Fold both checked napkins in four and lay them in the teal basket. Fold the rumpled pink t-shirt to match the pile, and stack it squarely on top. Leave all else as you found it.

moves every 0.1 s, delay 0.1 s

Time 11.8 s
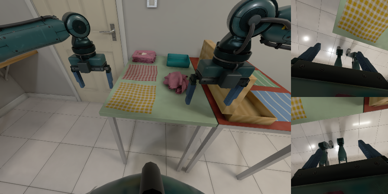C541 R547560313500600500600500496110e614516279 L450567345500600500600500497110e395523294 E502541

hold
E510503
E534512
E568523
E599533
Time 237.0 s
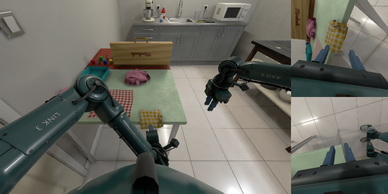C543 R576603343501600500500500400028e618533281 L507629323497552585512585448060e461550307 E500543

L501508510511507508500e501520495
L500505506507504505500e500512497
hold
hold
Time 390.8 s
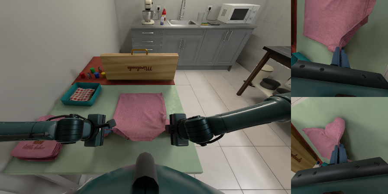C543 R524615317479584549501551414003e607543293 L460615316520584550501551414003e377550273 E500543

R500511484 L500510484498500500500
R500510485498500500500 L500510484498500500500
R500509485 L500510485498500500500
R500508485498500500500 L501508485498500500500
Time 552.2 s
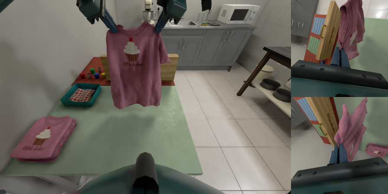C543 R509524369465580549497551414004e586501296 L473524369534580549508549413004e404516296 E500543

R504502535507499500500 L504502535507501501500
R505501532507499499500e489505506 L503501531508501500500
R504501530507500499500e489504505 L503501530508501500500e513501506
R504502529507500500500e491506506 L502502529507500501500
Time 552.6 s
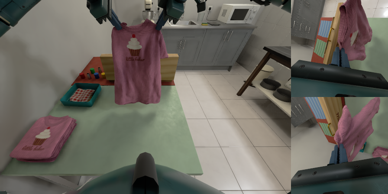C543 R511525383465576555499559419004e581504299 L475525383534576556507557418004e411517300 E500543

R504503527507500500500 L503501526507500501500
R504503524507500500500 L503503524507501501500
R503503522507500500500 L503503523507501501500
R503504521506500500500 L502503521507501500500
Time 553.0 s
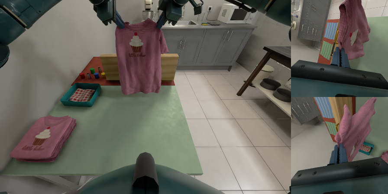C543 R512526394465570562499566425004e577507302 L476526394534570563505565424004e416517303 E500543

R503504519506500500500 L502504519507501500500
R502504516507499500500 L502504516507501501500
R503504515507499500500 L502504514507501501500
R503505513506500500500 L502504512507501501500
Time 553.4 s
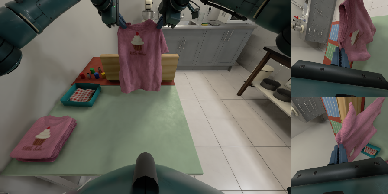C543 R513528402464564568500573432004e576510304 L477528401534564569503572431004e420520305 E500543

R502505511506500500500 L501505511507501501500
R501505509507500500500 L501505509507501501500
R502505507507500500500 L501506507507501500500
R501506504507500500500 L500506505507501500500
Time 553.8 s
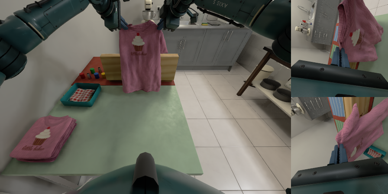C543 R514530406464557574500579439004e576513304 L477530406535557574501579438004e420523305 E500543

R501506502506499500500 L499506503506500501500
R500508500 L500509500
R500511499500500500500 L500511498500500500500
R500515497 L500515496
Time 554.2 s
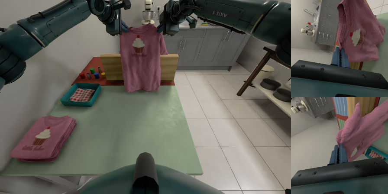C543 R514533407463553577501583444004e579514304 L478533407535553578500583444004e417526305 E500543

R500518495498500500500 L500518495498500500500
R500520493498500500500 L500521494498500500500e492506498
R500522493498500500500 L500521493498500500500e491505497
R500523492498500500500 L500522492498500500500
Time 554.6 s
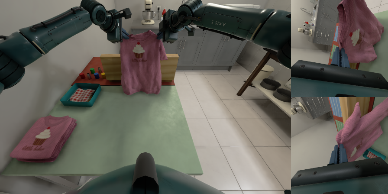C543 R514541405463555575500581442004e581517304 L477541405535555576501581442004e414529304 E500543

R500522491498500500500 L500522491498500500500
R500521489497500500500 L500522490497500500500
R500521487496500500500 L500521487496501500500
R500521484496500500500 L500521484496500500500
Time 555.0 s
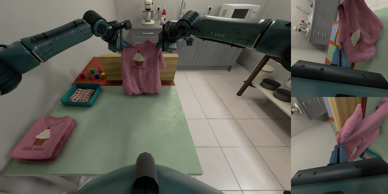C543 R514551401463557573500579438004e585519304 L478551400535558574501579438004e411533303 E500543

R500521481496500500500 L500520481496500500500
R500520478495500500500e510499495 L500521478495500500500
R500520476495500500500e510499495 L500521476495500500500
R499520474496500500500e511499494 L500521474496500500500
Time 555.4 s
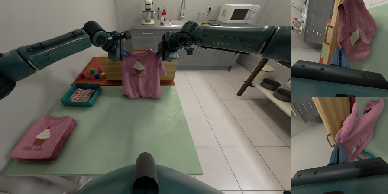C543 R514559392463562569500575433004e589519302 L478559392535562570501575433004e406536301 E500543

R500522473496500499500 L501522473496500501500e486504492
R500521472495500500500 L500522472495500501500e487502493
R500521471495499500500 L500521471495501500500
R500521470495499500500 L500521471495501500500
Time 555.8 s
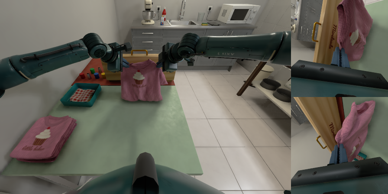C543 R514569381464566565500570429004e594519300 L478569380535567566501570429004e400538298 E500543

R500521471496500500500 L500521471496500500500
R500520472496500500500 L501521472496500500500
R499520473495500500500 L501520473495500500500
R500519474495500500500 L500519474495500500500
